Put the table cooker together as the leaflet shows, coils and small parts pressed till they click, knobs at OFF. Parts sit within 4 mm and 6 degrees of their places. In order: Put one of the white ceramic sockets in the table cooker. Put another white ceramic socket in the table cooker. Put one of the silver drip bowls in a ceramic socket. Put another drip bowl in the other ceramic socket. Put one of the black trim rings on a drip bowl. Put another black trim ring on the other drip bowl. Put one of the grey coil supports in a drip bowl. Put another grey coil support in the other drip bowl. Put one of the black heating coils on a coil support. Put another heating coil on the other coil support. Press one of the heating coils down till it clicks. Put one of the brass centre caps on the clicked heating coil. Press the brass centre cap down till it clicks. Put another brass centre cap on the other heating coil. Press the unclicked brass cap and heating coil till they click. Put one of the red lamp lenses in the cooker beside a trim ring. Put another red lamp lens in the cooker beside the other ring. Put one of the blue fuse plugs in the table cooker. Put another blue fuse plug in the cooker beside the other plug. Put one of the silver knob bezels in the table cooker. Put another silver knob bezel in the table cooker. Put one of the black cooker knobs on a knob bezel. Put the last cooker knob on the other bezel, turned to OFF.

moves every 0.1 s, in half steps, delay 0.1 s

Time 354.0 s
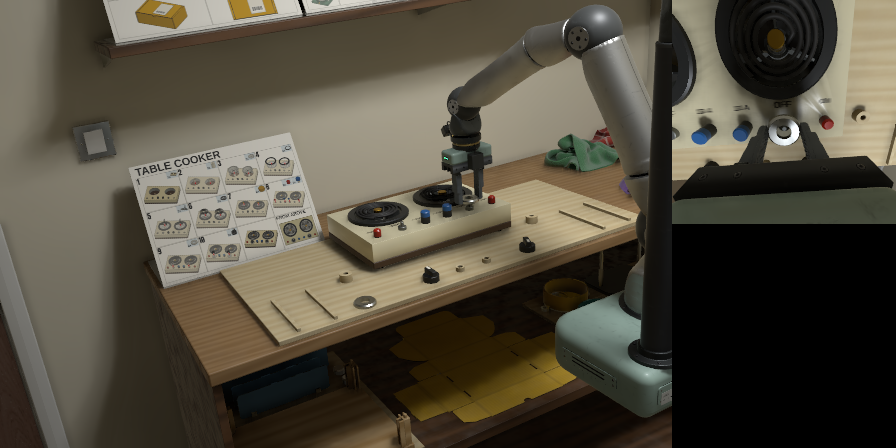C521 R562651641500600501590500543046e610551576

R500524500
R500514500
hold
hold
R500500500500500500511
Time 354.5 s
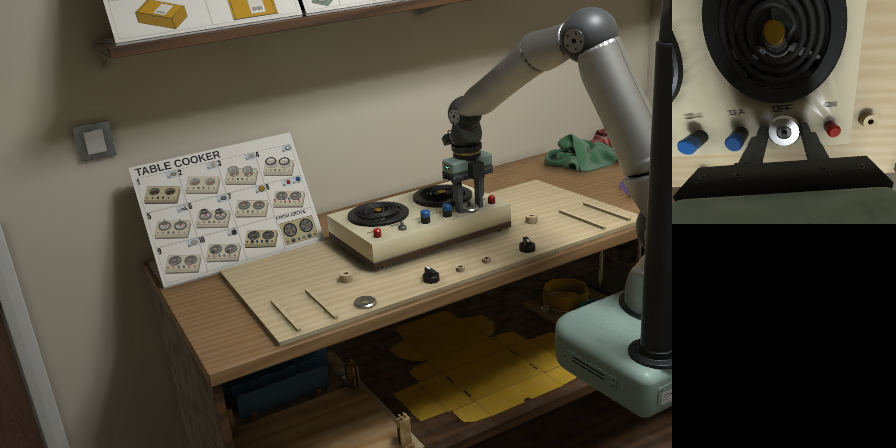C521 R562655641500600500590500543046e609552577

hold
hold
hold
hold
R500480500
R497460499500500500503
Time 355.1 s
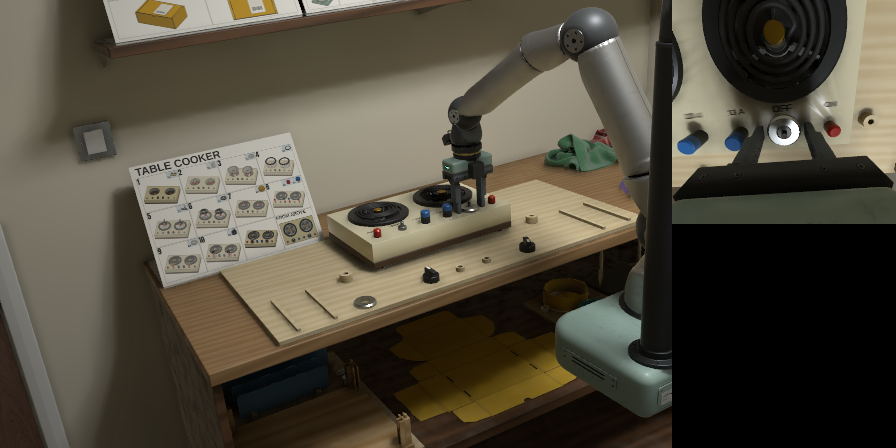C521 R562653641500600500590500543057e610552577

R491442489
R478436475
R458464453
R439502435
R430524423
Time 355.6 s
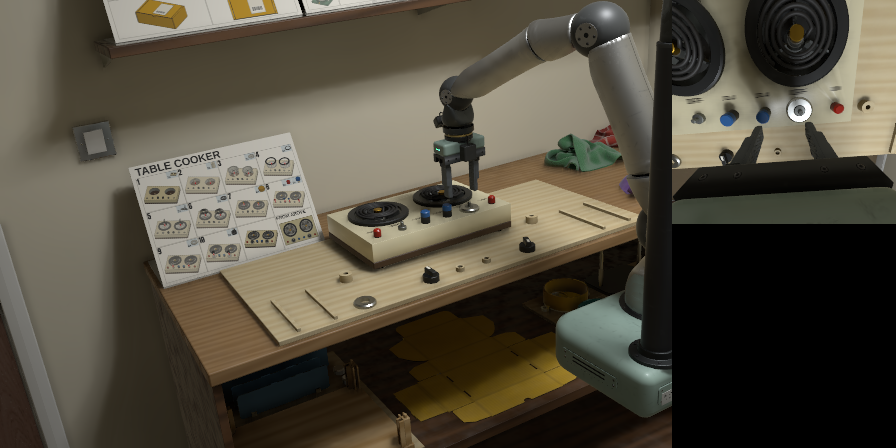C521 R553643631500600501590500543060e611549571

R431526421
R433528424
R431528425
R433526424e460510482
R432526423
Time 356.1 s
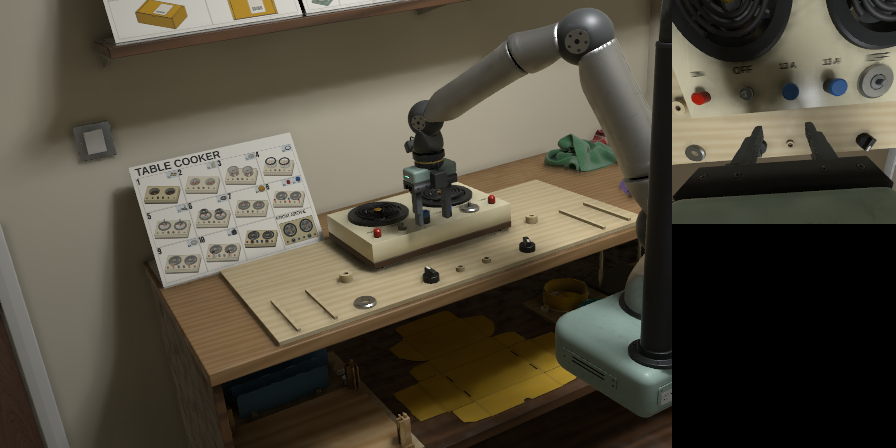C521 R533651610500600501590500543060e602552567

R432528423
R431528425
R431526425
R433526424
R433528424
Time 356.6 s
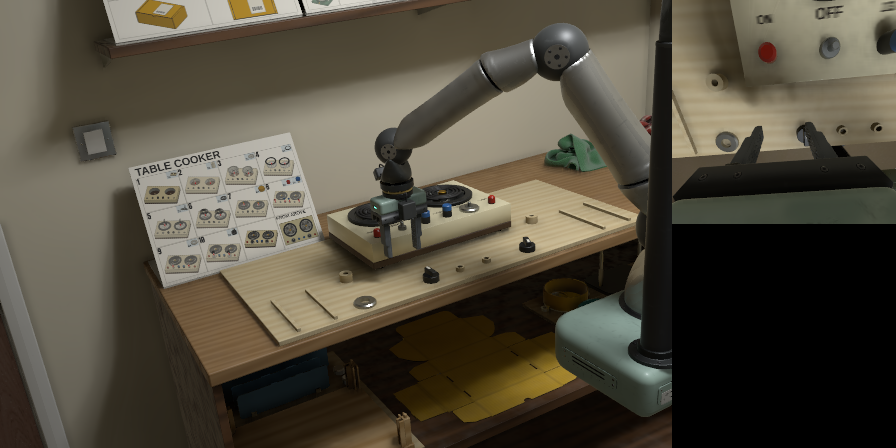C521 R514658588500600501590499543060e589557563

R433528424
R434526428
R440524432
R454518448
R470512465
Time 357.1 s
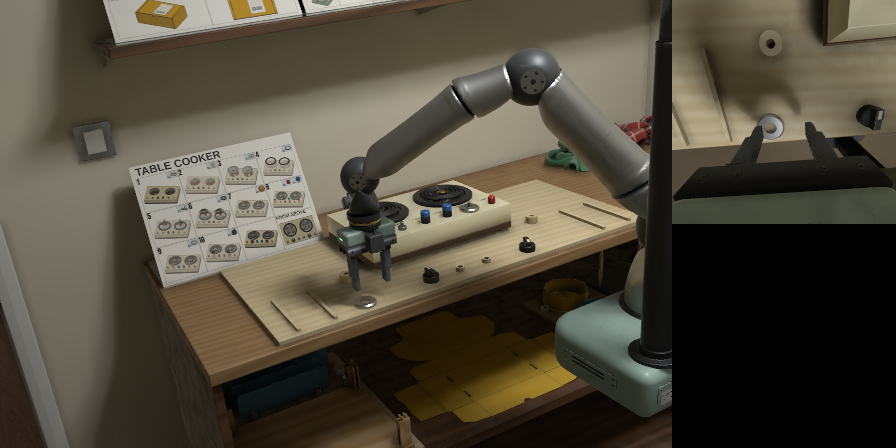C521 R497665570500600501590499543060e576565557

R484506483
hold
hold
hold
hold
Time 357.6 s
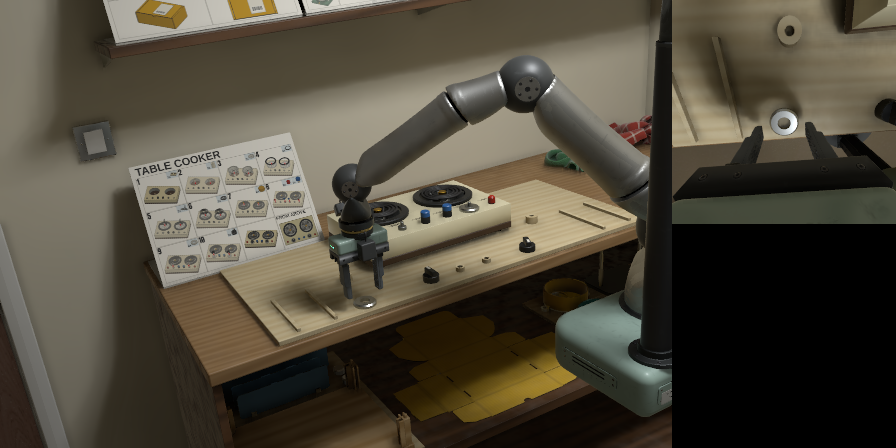C521 R495666568500600501590500543060e575567557

R499512503
R500526504
R499532503
R500528500
R500516500
